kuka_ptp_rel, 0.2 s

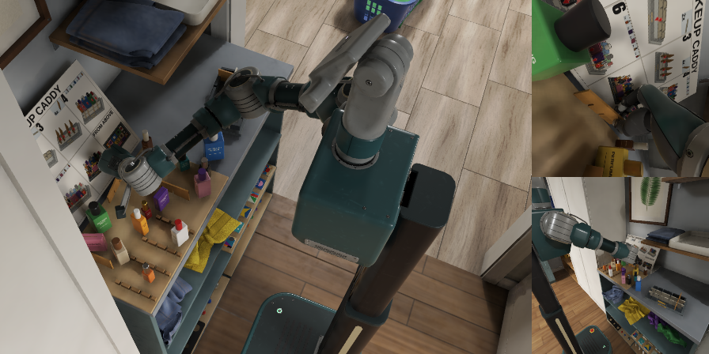R joints 57 18 -89 75 7 -80 65, 631 -77 63, 13 -50 -86, 99 2 14, 0, tips 15 38 125, 25 52 126, 7 54 125, -10 40 61, -21 39 55. Torso joints 866. Base. Camera 42 571 1321, 15 -52 -84, -93 -36 6

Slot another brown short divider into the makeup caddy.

PTP_REL {A1 0.02, A2 0.03, A3 0.03, A4 0.08, A5 0.01, A6 -0.06, A7 -0.03}
SET_index({index_x 0.4, index_y 0.9, index_z 0.7})
SET_ring({ring_x 0.1, ring_y 0.9, ring_z -1.0})
